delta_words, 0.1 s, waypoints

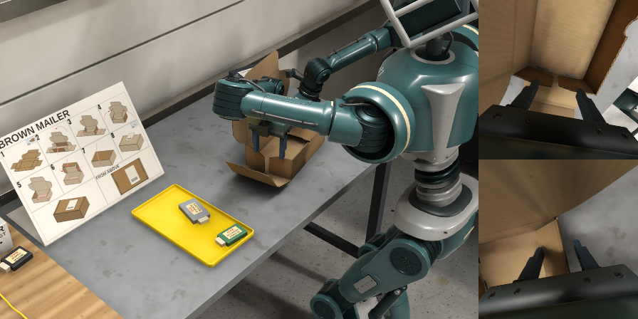R 169 1060 1683, -28 94 18, 52 -1 85, 58. L 76 1032 1470, 0 100 0, 88 0 -48, 73. Base. Camera 1120, -1 59 81, 100 1 0

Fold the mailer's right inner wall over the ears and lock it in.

R right 2 down 16 away 3 tipaway 2 tipleft 1 close 22 L down 9 near 2 ccw 1 open 1 B500500500
